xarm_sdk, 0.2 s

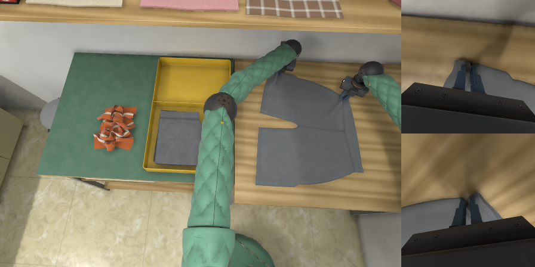R 1049 -154 15, 0 -1 -100, -17 -99 1, 11. L 1081 194 16, 14 2 -99, 14 -99 0, 12. Base. Camera 234 311 1046, 34 13 -93, 35 -94 -1
right.set_servo_cartesian([1048.5, -154.0, 15.3, 179.6, 0.0, -9.8])
right.set_gripper_position(84)
left.set_servo_cartesian([1080.6, 193.9, 15.6, -179.9, -8.2, 7.7])
left.set_gripper_position(91)
base.move(0.0, 0.0, 0.0)

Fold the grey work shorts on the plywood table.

right.set_servo_cartesian([1048.9, -150.2, 11.3, 179.7, 0.2, -9.8])
right.set_gripper_position(53)
left.set_servo_cartesian([1081.5, 190.3, 12.5, -180.0, -8.2, 7.7])
left.set_gripper_position(52)
